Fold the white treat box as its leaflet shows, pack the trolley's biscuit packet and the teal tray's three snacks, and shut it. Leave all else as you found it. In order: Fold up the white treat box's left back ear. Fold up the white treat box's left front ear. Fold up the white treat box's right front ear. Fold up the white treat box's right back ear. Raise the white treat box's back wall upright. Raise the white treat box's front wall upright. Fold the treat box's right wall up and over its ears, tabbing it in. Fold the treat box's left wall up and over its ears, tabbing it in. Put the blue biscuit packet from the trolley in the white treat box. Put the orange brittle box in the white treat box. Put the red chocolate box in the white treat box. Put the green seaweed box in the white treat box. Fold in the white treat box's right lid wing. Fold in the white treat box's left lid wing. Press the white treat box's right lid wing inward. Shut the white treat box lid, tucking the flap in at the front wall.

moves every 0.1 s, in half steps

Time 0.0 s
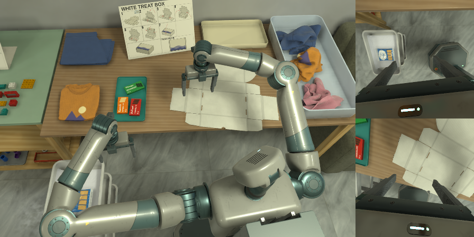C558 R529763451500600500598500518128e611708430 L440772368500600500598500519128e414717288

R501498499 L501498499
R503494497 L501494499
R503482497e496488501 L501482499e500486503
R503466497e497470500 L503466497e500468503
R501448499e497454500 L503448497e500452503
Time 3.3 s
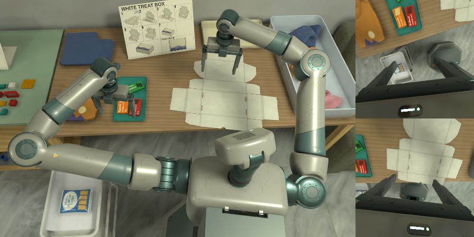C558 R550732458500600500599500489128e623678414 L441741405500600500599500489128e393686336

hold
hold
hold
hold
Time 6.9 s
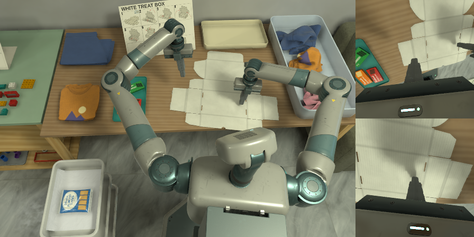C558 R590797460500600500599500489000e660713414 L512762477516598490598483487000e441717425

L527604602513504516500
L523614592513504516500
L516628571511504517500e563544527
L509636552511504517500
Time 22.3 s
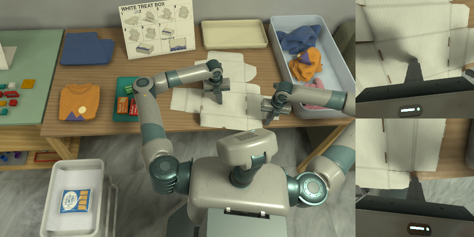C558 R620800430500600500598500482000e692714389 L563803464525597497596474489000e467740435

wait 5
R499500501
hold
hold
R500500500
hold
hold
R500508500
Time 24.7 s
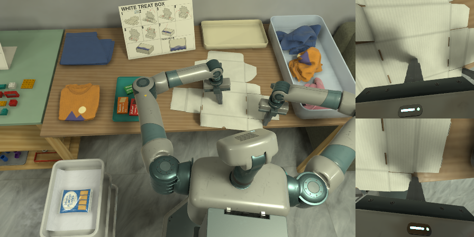C558 R618803431500600496598499481000e690716392 L564803464525597497596475489000e467740435

R493494499466498508500
R493490499462498515500
R492488500463498519500
R492486500470496529500
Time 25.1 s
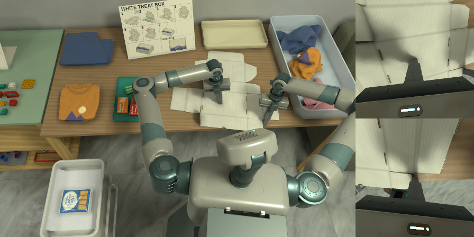C558 R618802431493597475598502483000e687717395 L564803464525597497596474489000e467740435

R490486501478494535500
R490486501488492542500
R489486503498492544500
R487484504504494547500
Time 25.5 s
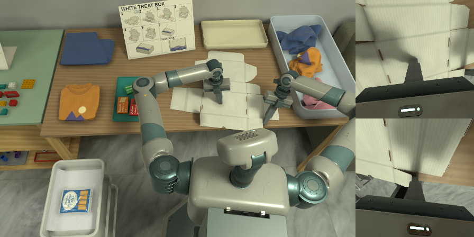C558 R617800431475591468597522486000e690722392 L564803464525597497596474489000e467740435

R486484503507494547500e540534455
R483484503509496547500e539534454
R479484504512498544500e534528458 L500516497
R470480504520504531500 Le503506500
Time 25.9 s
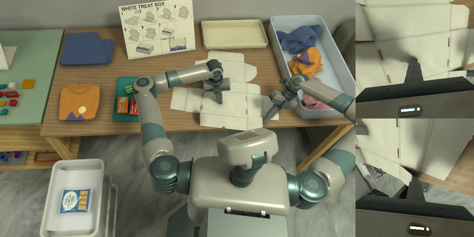C558 R616798431454584471589545490000e696727385 L564803464525597498596475489000e467739435

R460472505525510514500e524496468
R448464507530514496500
R445464507528516480500
R439466507527514471500
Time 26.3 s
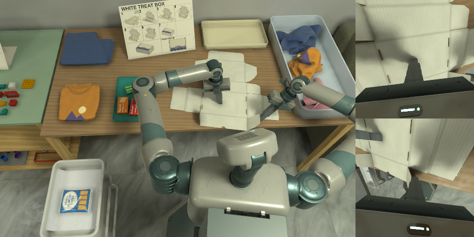C558 R609793432455588487589544490000e699724381 L564803464526597498596474489000e467739435

R433472506526512466500
R421486508522510462500
R411502509517508461500
R405526509512504463500e389462606
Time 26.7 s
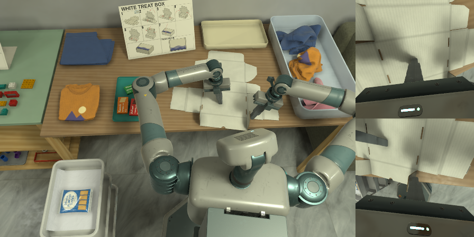C558 R597792434474597500596526489000e690716392 L564803464526597498596474489000e467739435

R411548509507502470500e383484601
R431558506503500480500e403506578
R452554500500500489500e433514552
R472536480500500492500e462512529
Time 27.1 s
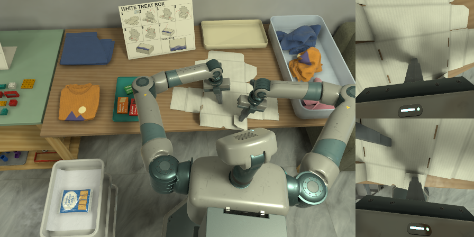C558 R586800435485599502598515489000e675714405 L564803464526597498596474489000e467739435

R485518456499500493500e480500514
R491500419499500490500
R500488394497500486500
R531466400497500483500
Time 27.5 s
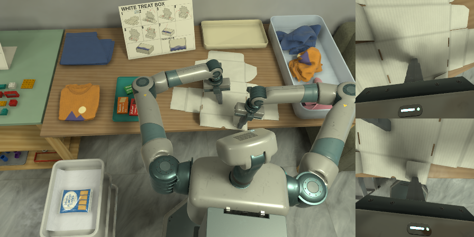C558 R584800423491600501599509489000e671713407 L564803464526597498596474489000e467739435

R563446430499500482500
R574444472497500486500
R564448505497500489500
R539452529
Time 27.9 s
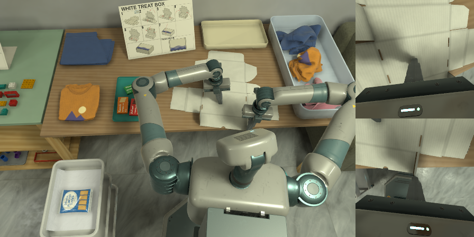C558 R594792418499600501599501489000e676706403 L564803464526597498596474489000e467739435

R522452540
R511452545
R508456554e492476500
R507462561e493480501
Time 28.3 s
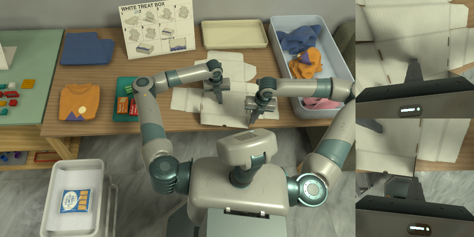C558 R596785424500600499599500489000e677702401 L564803464526597498596474489000e467739435

R506468569e489486506
R508478576e484494510
R508488582
R509500584
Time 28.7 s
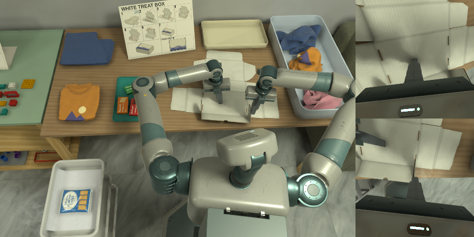C558 R598780436500600499599500489000e675700402 L564803465526597498596474489000e467739435

R511506582
R516492574
R525476568
R539486577503498500500
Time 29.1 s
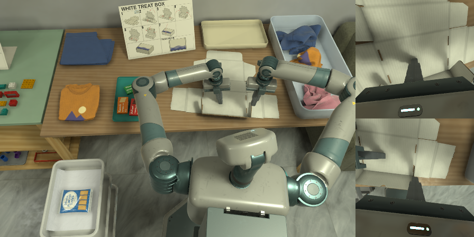C558 R600778447500600499599500489000e673701404 L564803465526597498596474489000e467739435

R553510591503496500500e494516508
R564540602500494500500
R570552611500494500500
R571558612501494499500
